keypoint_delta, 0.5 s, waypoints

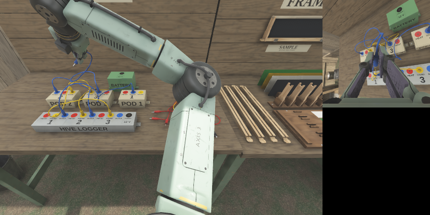R -310 194 532, -34 70 63, 83 53 -14, 11. Base. Head 0 40. Camera 502, 0 64 76, 100 0 0

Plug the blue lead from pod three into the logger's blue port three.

R500499499510506500492495503 B439425499
